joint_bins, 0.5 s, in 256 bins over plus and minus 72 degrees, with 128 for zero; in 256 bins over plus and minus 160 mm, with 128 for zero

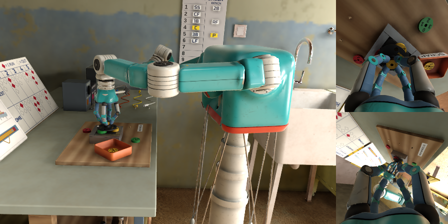R joints 35 61 -18 140 63 -66 -60, 427 -173 194, 58 59 -57, -67 74 8, 35, tips 0 -24 123, 24 0 123, 0 24 123, -24 0 123. L joints 86 25 -67 65 -96 93 -134, 547 74 86, -1 0 -100, -98 18 1, 17, tips 0 15 123, 15 0 123, 0 -15 123, -15 0 123. Torso joints 380. Base. Camera 457 1114 431, -13 -95 -28, -99 12 5

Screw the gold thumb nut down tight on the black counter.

128 128 128 128 128 128 128 70 128 128 128 128 128 128 128 128 128 128 128 128 129 128 128 127 128 128 129 51 128 150 139 156 128 145 127 99 146 101 128 144 128 128 128 128
